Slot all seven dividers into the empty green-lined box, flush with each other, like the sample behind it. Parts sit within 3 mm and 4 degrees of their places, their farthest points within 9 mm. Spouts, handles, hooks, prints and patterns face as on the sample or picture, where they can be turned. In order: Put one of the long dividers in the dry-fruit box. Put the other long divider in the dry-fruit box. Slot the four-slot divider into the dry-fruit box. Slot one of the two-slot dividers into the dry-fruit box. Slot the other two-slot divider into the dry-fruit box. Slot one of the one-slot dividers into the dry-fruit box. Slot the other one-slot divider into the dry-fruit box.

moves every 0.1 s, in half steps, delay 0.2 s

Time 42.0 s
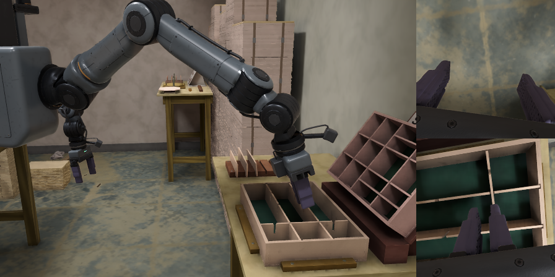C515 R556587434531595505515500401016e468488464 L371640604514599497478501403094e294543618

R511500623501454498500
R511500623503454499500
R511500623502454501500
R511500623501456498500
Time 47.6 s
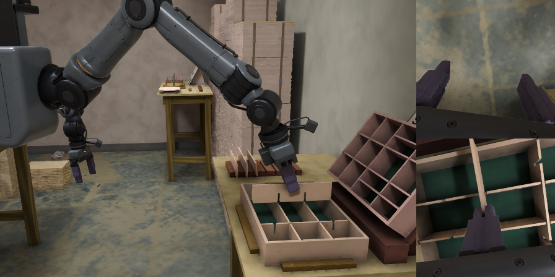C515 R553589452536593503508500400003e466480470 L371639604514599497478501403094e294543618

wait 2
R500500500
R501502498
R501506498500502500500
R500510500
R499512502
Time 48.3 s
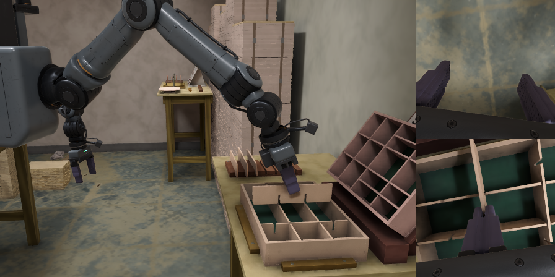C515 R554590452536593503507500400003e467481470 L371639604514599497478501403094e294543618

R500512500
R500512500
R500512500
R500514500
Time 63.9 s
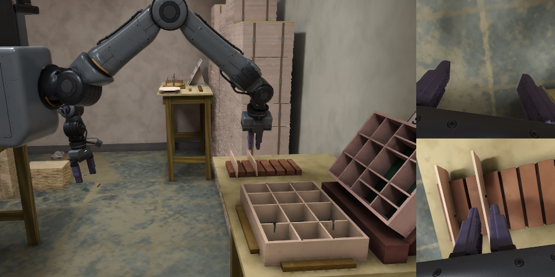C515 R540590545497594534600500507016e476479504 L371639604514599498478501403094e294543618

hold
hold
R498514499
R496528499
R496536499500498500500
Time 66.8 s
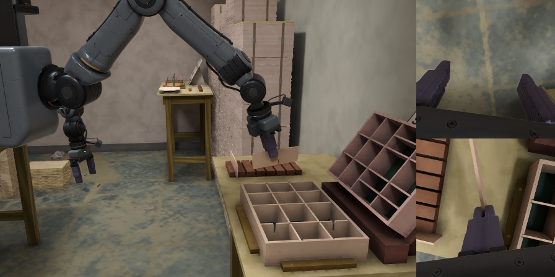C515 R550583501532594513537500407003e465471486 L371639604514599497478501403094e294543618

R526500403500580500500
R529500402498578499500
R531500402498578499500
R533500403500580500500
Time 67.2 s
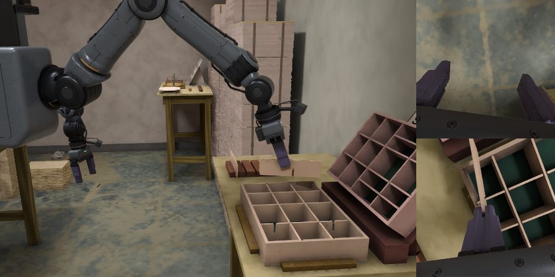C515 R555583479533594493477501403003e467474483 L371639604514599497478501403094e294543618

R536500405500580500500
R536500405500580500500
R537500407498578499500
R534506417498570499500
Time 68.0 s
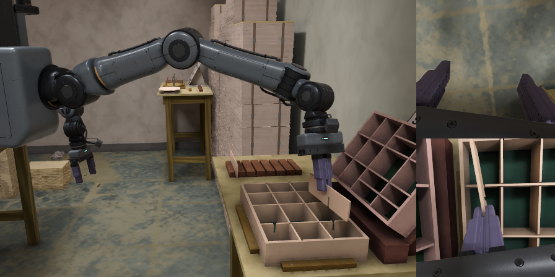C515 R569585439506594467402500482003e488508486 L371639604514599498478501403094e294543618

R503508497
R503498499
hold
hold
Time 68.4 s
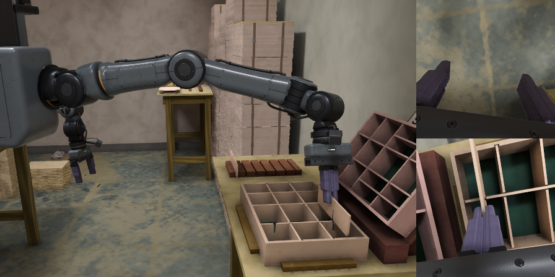C515 R571589435503594466400500493003e490518486 L370639604514599498478501403094e294543618

hold
R502502501497498501500
R502506501
R500510500
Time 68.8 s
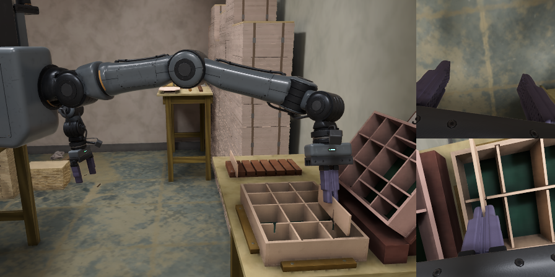C515 R571589435503594466400500492003e490517486 L371639604514599497478501403094e294543618

R500510500
R500510500
R500512500
R500514500
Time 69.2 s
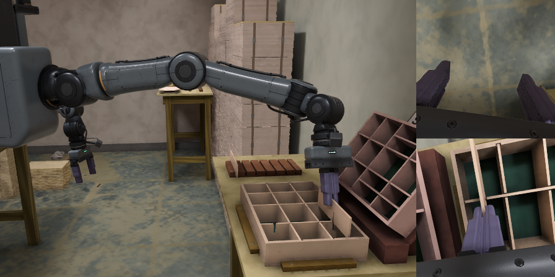C515 R571591435503594465400500492003e490519486 L371639604514599497478501403094e294543618

R500514500
R500514500
R500512500
R498514499
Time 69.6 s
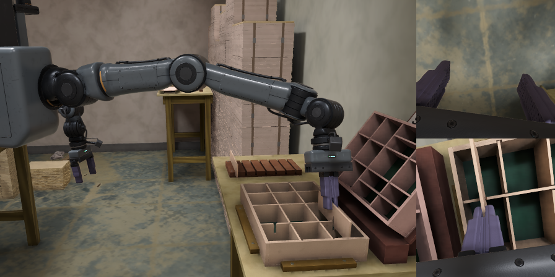C515 R571594435503594465400500492003e490520486 L371639604514599497478501403094e294543618

R498514499
R498514499
R498514499
R500514500
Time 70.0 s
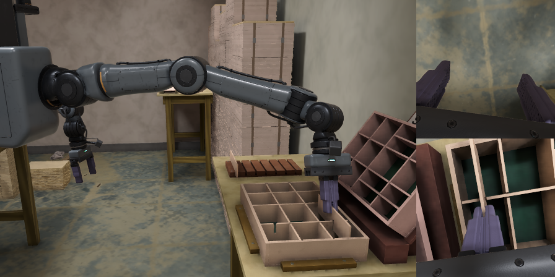C515 R571596435503594465400500491003e490521486 L371639604514599497478501403094e294543618

R500514500
R500514500
R500514500
R500514500
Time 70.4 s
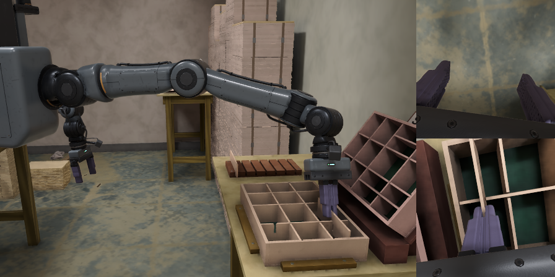C515 R571598435503594465400500492003e491523486 L371639604514599497478501403094e294543618

R500514500
R500514500
R500514500
R498514499
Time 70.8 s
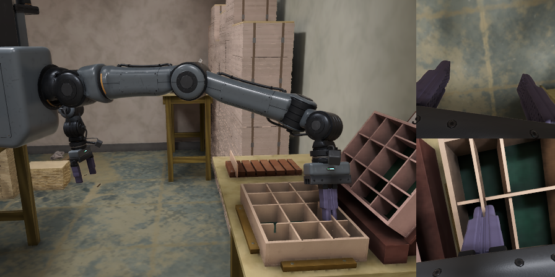C515 R571601435503594465400500492003e491525486 L371639604514599497478501403094e294543618

R498512499
hold
hold
R497502501500500500500
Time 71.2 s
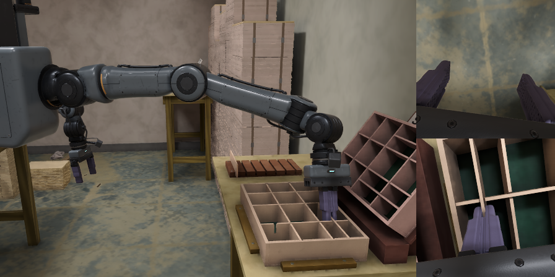C515 R571602435503594466400500492003e491526485 L371639604514599497478501403094e294543618

hold
hold
hold
R500500500
hold
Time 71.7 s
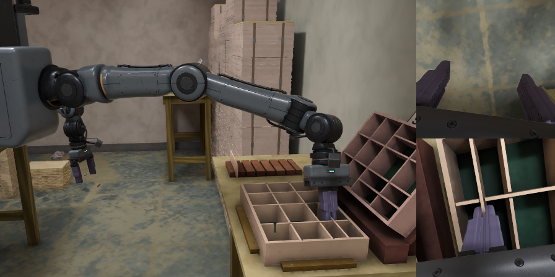C515 R571602435503594466400500491003e491526485 L371639604514599497478501403094e294543618

hold
hold
hold
R500500500500500500513
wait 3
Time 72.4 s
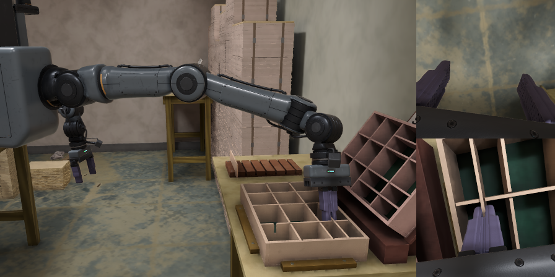C515 R571602435503594466400500491003e491526485 L371639604514599497478501403094e294543618

hold
hold
R500494500
R500482500
R499458504
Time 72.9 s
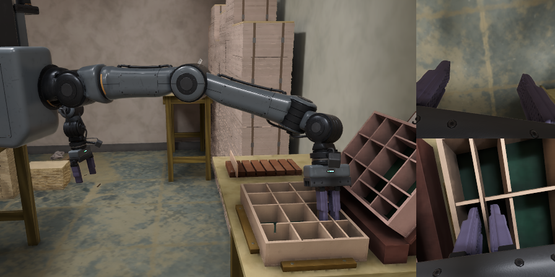C515 R571602435503594466400500491016e491526485 L371639604514599497478501403094e294543618

R496426509
R487420532
R469446572502500501500
R454476602
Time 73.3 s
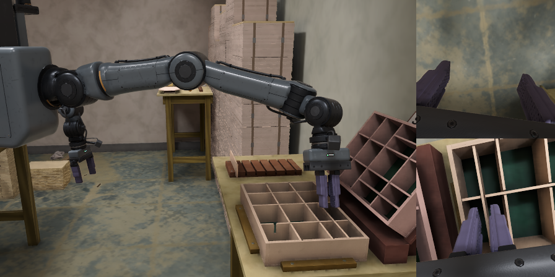C515 R570590437503594465400500492016e490518486 L371639604514599497478501403094e294543618

R450492614504500501500
R450500614
R451502612504500501500
R450502614
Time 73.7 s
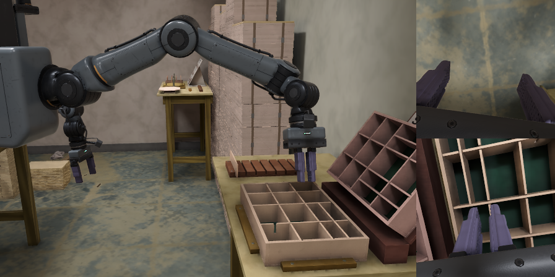C515 R561585459503594467400500491016e484497490 L370639604514599498478501403094e294543618

R452502614504502501500e481464520
R452502614504502501500e485470522
R451502612504500501500e488478519
R451502612504500501500e490484520
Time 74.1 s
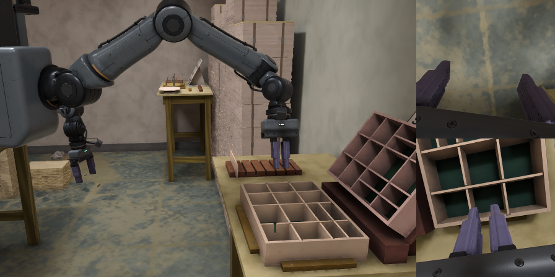C515 R549585487503595469400500492016e478485495 L371639604514599498478501403094e294543618

R453502612504500501500e493488523
R451502612504500501500e498492527
R451500612504502501500e499496530
R453500612504500501500e501500535
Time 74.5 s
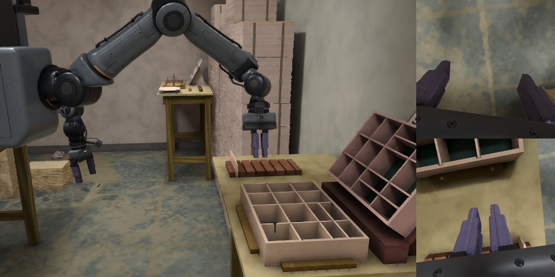C515 R539585509503596471400500491016e477482498 L371639604514599497478501403094e294543618

R453502612504500501500e501502539
R455506607504500500500e502504544
R457514597
R466522575502500501500
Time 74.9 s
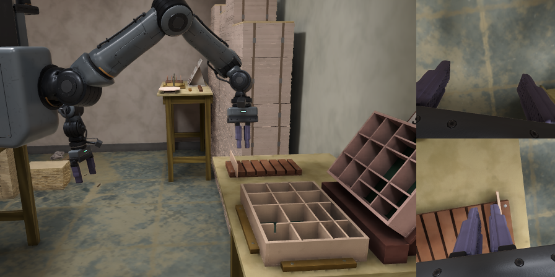C515 R528585534502596473400500491016e477482506 L371639604514599498478501403094e294543618

R481528542
R494526515
R500512504502500501500
R502502501
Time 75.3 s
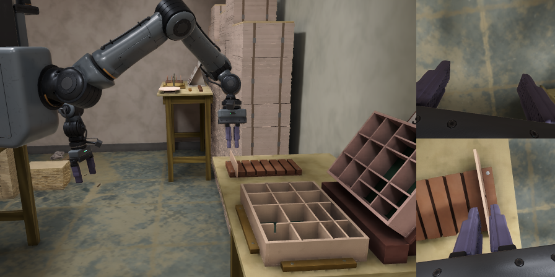C515 R522591548502597474400500491016e479485515 L371639604514599498478501403094e294543618

R500500500
hold
R501506498
R503518499
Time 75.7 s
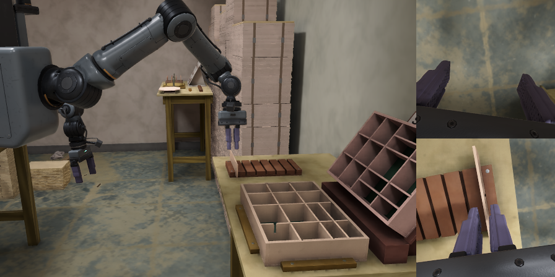C515 R522591548502597475400500491016e479485515 L371639604514599498478501403094e294543618

R502528501
R502534501
R500534500
R500530500
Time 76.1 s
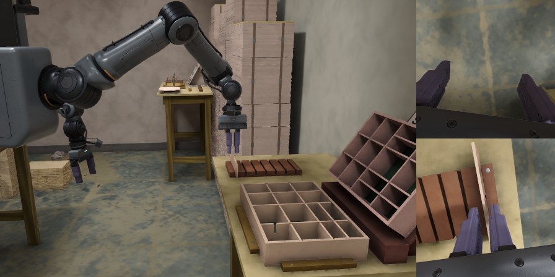C515 R523596548502597475400500492016e480487515 L371639604514599497478501403094e294543618

R500520500502502501484
R500508500
hold
R500500500
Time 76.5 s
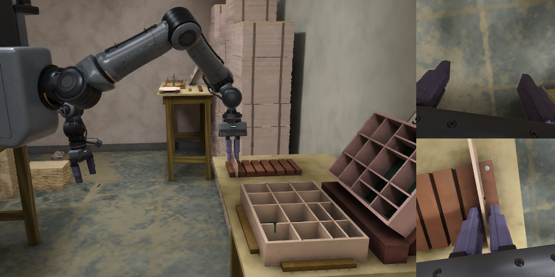C515 R522602548501597475400499492016e482491516 L371639604514599498478501403094e294543618

hold
hold
R500492500
R500472500
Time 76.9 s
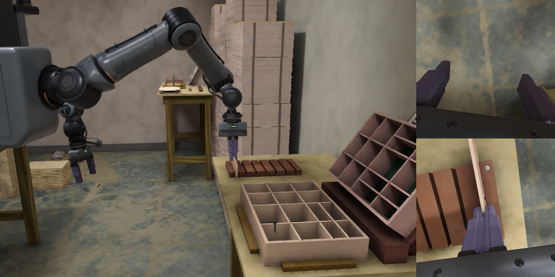C515 R523602548501597475400500492003e482491516 L371639604514599497478501403094e294543618

R501444496
R502418484
R505418455e469448464
R512450412
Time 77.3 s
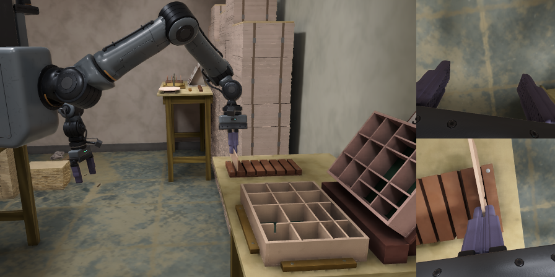C515 R523593547502597476400500492003e481488514 L371639604514599497478501403094e294543618

R515480381498500499500
R515496370
R517500373e478484431
R518500374e476484443
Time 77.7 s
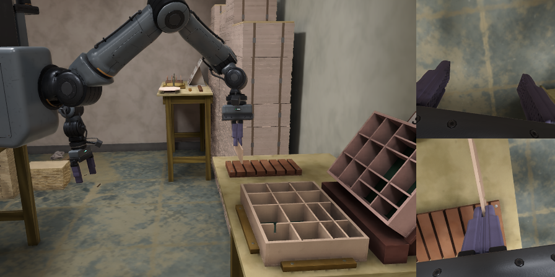C515 R526583523502597476400500492003e474479496 L371639604514599497478501403094e294543618

R517498373e476486447
R517500371e477490450
R517500371
R517498373
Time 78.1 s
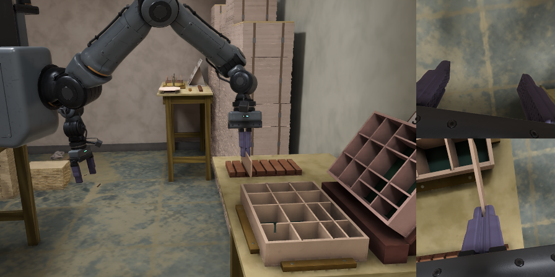C515 R529583498502597475400500492003e470476487 L371639604514599497478501403094e294543618

R517498373
R519500372
R518500374
R517498373
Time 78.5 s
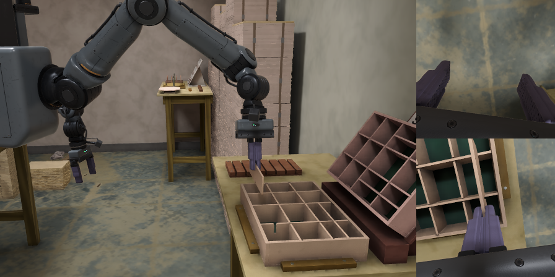C515 R533583470502597475400500492003e466476477 L371639604514599497478501403094e294543618

R515502377
R515512387
R512522412
R507530451
